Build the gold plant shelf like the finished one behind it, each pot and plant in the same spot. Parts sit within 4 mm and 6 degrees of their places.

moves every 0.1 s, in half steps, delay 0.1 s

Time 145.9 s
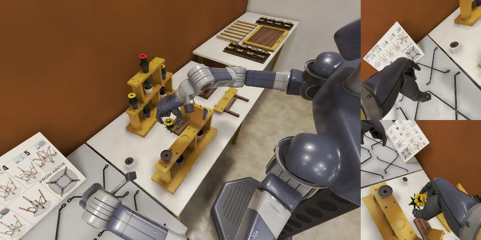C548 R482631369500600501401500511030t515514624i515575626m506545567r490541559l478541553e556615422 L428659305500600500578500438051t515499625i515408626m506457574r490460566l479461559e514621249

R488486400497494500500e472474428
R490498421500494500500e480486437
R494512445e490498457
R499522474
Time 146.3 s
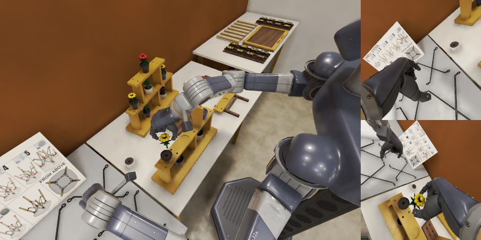C548 R478630349501600500400501506030t515514624i515575626m506545567r490541559l478540553e550609407 L428659304500600500578500438051t515499625i515408626m506457574r490460566l479461559e514621249

R502522494499500502500
R504514501
hold
hold
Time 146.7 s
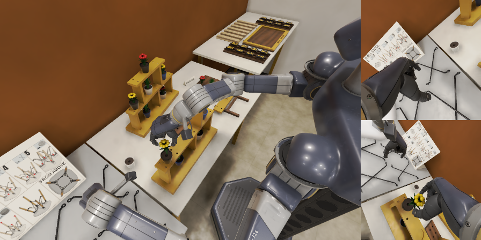C548 R478634347500600500400500506030t515514624i515575626m506545567r490541559l478540553e550611405 L428659305500600500578500438051t515499625i515408626m506457574r490460566l479461559e514621249

hold
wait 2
R504500505 L503498502
hold
L503498502
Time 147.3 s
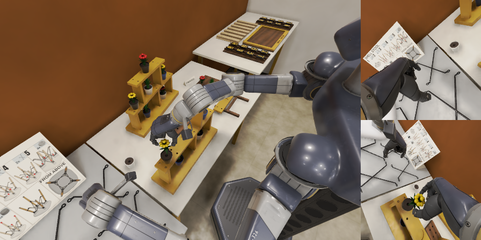C548 R478634348500600500400500506030t515514624i515575626m506545567r490541559l478540553e550612405 L428659305500600500578500438051t515499625i515408626m506457574r490460566l479461559e514621249

hold
hold
R501504498503500502500
R501512498504500505500
R501524498
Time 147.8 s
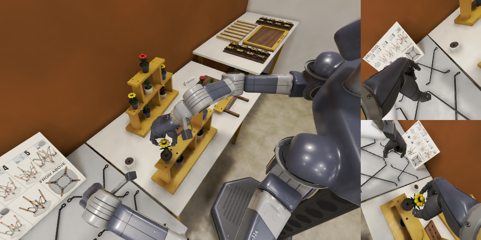C548 R478634348500600500400500506030t515514624i515575626m506545567r490541559l478540553e550612405 L428659305500600500578500438051t515499625i515408626m506457574r490460566l479461559e514621250

R502532501500500503500
R502532501
R504528501
R504520501
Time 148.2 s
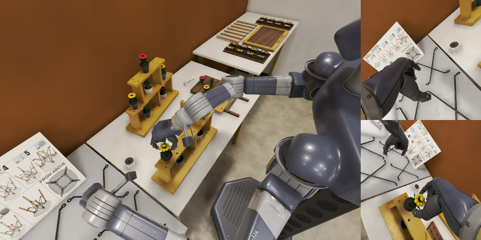C548 R478641347497600502400497506030t515514624i515575626m506545567r490541559l478540553e550616406 L428659305500600500578500438051t515499625i515408626m506457574r490460566l479461559e514621250

R502512501
hold
hold
hold
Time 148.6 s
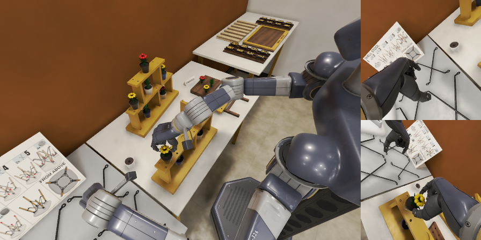C548 R478644348497600502400497506031t515514624i515575626m506545567r490541559l478540553e551618406 L428659305500600500578500438051t515499625i515408626m506457574r490460566l479461559e514621250

hold
Rt500503500i500496500
Rt499500500i500499500
Rt500498500i500501500
Rt500497500i500503500
Rt500496500i500504500
Rt500493500i500510500m500500502r500500502l500500501
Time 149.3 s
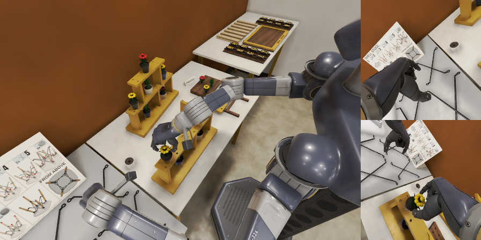C548 R478644347497600502400497506034t515512624i515576626m506545567r490541559l478540553e551618406 L428659305500600500578500438051t515499625i515408626m506457574r490460566l479461559e514621250

Rt500495500i500510500m500499505r500500503l500500502
Rm500499505r500500504
Rm500499505r500501503l500500502
Rt501500500r500500502
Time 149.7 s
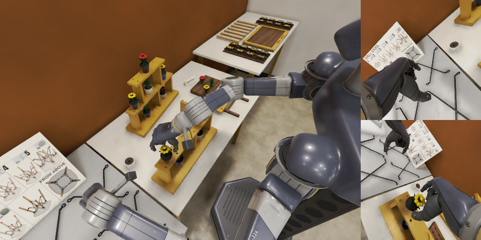C548 R478644347497600502400497506044t514506624i515587626m506544571r490541562l478540555e551618406 L428659305500600500578500438051t515499625i515408626m506457574r490460566l479461559e514621250

R504498501r500500502l500500502
Rt500501500
R504490501r500500502
R503478500l501500501
